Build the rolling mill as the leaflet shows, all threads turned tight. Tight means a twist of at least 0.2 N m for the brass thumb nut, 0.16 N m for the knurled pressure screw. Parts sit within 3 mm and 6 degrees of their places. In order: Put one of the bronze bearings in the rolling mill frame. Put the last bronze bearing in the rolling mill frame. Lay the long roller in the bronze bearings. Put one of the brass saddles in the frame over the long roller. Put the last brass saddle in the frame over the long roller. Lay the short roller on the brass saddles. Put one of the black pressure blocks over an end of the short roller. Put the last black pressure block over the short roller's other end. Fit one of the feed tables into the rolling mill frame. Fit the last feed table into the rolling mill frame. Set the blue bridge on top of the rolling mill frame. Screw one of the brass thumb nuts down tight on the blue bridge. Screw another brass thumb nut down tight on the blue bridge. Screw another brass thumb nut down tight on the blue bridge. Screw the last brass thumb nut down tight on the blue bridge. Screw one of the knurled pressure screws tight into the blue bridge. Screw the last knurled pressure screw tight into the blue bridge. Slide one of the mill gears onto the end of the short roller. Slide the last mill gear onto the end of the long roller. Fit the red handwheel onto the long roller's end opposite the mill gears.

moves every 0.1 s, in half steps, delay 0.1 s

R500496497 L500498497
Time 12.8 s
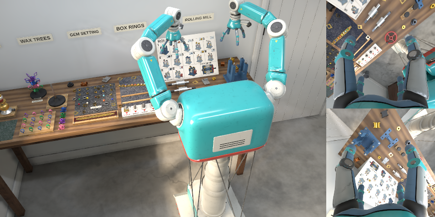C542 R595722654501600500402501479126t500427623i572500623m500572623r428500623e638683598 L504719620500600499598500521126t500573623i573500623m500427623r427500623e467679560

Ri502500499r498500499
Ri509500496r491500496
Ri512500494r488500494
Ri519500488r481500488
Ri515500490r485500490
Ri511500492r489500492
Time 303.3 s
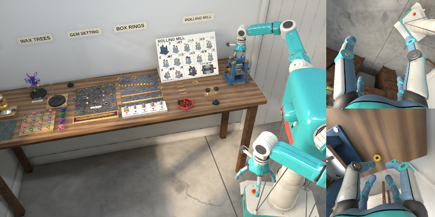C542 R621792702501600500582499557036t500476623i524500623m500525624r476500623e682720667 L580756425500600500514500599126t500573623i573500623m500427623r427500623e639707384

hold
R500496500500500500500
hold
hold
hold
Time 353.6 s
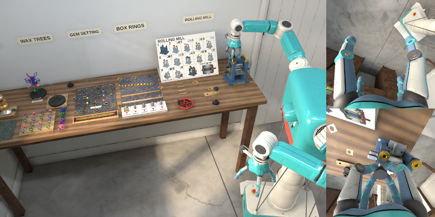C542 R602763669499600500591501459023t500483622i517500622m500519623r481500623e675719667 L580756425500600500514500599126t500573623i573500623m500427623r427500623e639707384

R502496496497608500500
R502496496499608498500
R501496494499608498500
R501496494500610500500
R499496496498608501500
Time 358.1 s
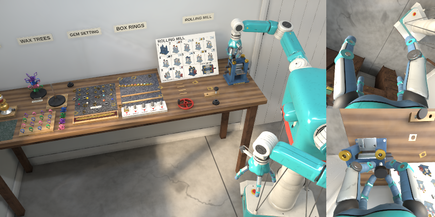C542 R603762668499600500414499551034t500476623i523500623m500524623r477500623e675720667 L580756425500600500514500599126t500573623i573500623m500427623r427500623e639707384

R503498500503436500500r500500501
R503498500500476500500
hold
hold
R500498500500504500500t500504500i496500500m500496500r505500500
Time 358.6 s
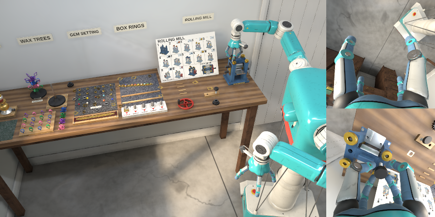C542 R603763668499600500401499514034t500476623i523500623m500524623r476500624e675720667 L580756425500600500514500599126t500573623i573500623m500427623r427500623e639707384

R500498500500510500500t500505500i495500500r506500500
R502498499500520500500i495500500m500495500r506500500
R502498499500532500500t500505500i494500500m500495500r501500499
R502498499500562500500t500504499i494500498m500494498r508500497
R502498499499592498500t500512494i482500490m500482491r521500489
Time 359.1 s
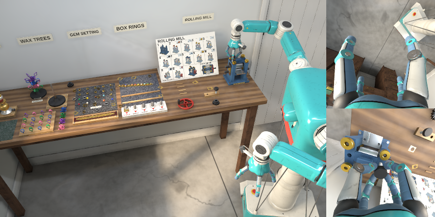C542 R602762668499600500406499534026t500481624i519500624m500520624r479500624e675720667 L580756425500600500514500599126t500573623i573500623m500427623r427500623e639707384

R501498502497606500500t500515491i477500486m500477486r526500485
R503498500497608500500r525500486
R503496500500608500500m500479488r524500487
R503496500499610498500t500515492i477500486m500477487r525500486
R503496500499610498500t500517491i474500484m500475485r528500484
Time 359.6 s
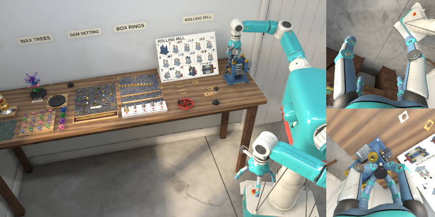C542 R602763668499600500476499597023t500482622i518500623m500519622r481500623e675720667 L580756425500600500514500599126t500573623i573500623m500427623r427500623e639707384

R503496500499610498500t500519489i472500481m500472482r530500481
R503496500500608500500t500520488i470500480m500471481r531500480
R504496499500608500500
R504496499498608501500
R504494499497610500500
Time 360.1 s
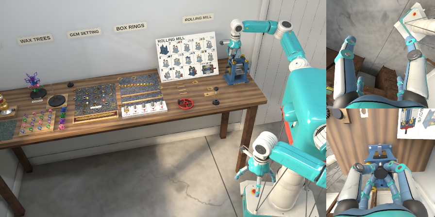C542 R602763669499600500570501572023t500482622i518500623m500519622r482500623e675720667 L580756425500600500514500599126t500573623i573500623m500427623r427500623e639707384

R504494499499610498500
R503494498499610498500
R503494498499608498500
R503494498497608500500
R503494498498608501500e503490498
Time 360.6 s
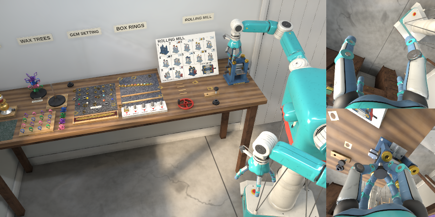C542 R602763669499600500598501478023t500482622i518500623m500519622r482500623e674720667 L580756425500600500514500599126t500573623i573500623m500427623r427500623e639707384

R503494498500608500500
R503494498499610498500
R503494498497610500500
R503494498498608501500
R502494496499608498500
